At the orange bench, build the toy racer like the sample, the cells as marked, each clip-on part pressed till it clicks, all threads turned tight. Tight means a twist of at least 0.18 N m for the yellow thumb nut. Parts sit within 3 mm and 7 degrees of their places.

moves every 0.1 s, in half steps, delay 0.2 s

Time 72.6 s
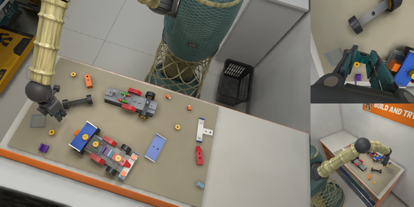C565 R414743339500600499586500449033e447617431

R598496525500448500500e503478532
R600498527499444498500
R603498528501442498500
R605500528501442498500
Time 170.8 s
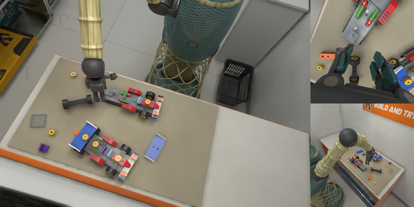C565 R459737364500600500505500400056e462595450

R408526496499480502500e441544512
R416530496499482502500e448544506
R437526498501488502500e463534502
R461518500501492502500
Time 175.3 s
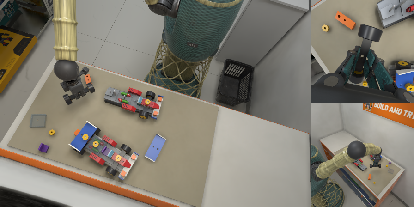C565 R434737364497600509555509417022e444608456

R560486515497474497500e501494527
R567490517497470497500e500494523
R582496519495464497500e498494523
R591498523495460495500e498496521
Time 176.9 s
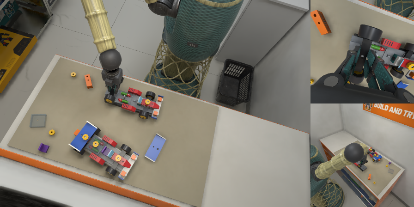C565 R474739374500600499596500471022e443607464

R502502499
R501506498
R501510498501500498500
R502510499
R500510500
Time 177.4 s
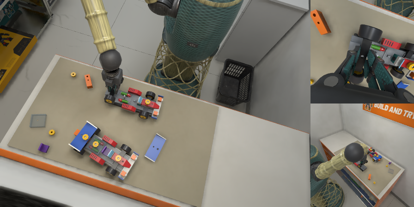C565 R474739374500600499596500471022e443607463

R500510500
R502510499
R502510499
R501510502
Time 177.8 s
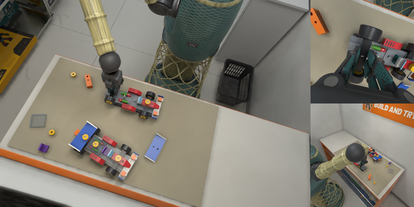C565 R474742374501600500596499471022e442608461

R501510502
R502510499e496504493
R502510499e496506493
R500510500e498504492
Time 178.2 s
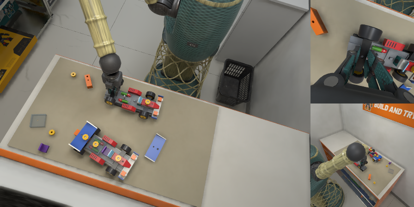C565 R474744374501600500596499471022e442608460

R500510500e500502494
R500510500e500502494
R502510499e500502494
R502510499e500502492
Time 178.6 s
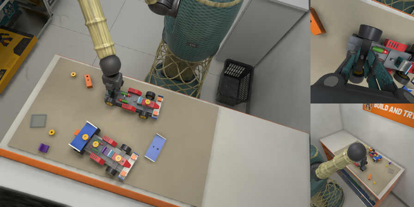C565 R474747374501600500596499471022e442609458

R502510501e500502492
R501510502e500502492
R500510500e500504492
R500510500e500504492
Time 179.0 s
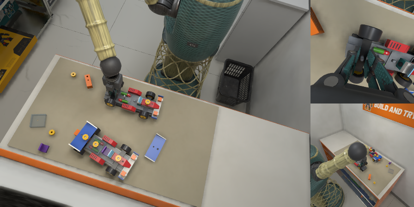C565 R474749374501600500596499471022e442610456

R502510499e500504492
R502510499e500502492
R502510499e500502492
R500510500e500504492
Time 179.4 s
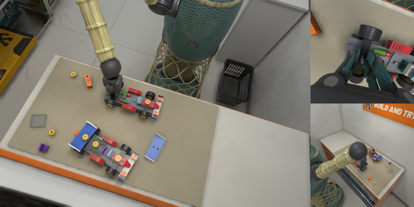C565 R474752374501600500596499471022e442611454

R500510500e500504494
R502508501e500502494
R502502501e499500498
Re498502501
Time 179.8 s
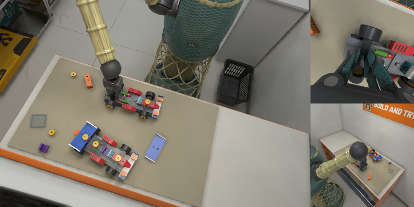C565 R474755374501600500596499471022e442611452

hold
hold
R500500500500500500500
hold
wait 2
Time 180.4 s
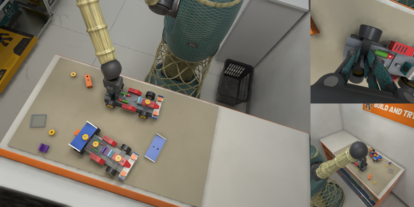C565 R474755374500600500596500471022e442611452

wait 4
R500500500500500500510
R500500500500500500507
hold
hold
R502500499
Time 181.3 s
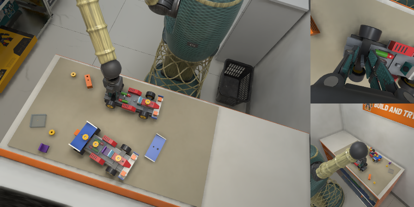C565 R474755374500600500596500471030e442611452

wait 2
R502484499
R502464499
R500438500e498486546
R498422499e497486559
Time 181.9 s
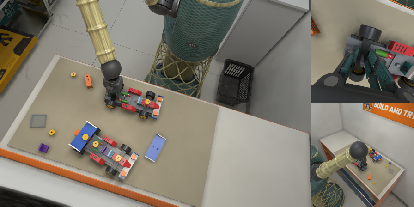C565 R474753374500600500596500471029e442611453

R484432494500496500500e493494550
R465452487500494500500e487506535
R439478475500494500500e476520517
R418494466500492500540e468532505
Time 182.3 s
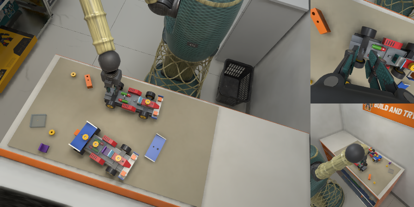C565 R473739374500600499596499473029e442608464

R407500463501490502540e465538499
R405502462501490502540e466540497
R402502460501490502540e469540492
R402500460501490502521e472538489
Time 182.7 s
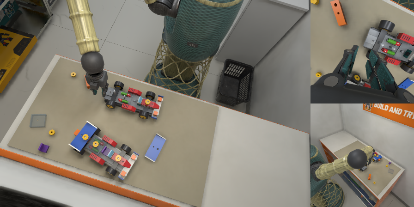C565 R459736368501600500597499478032e435614467

R402500460501490502500
R402500460501490502500
R404500460499490502500e478536481
R404504460499490502500e477540477
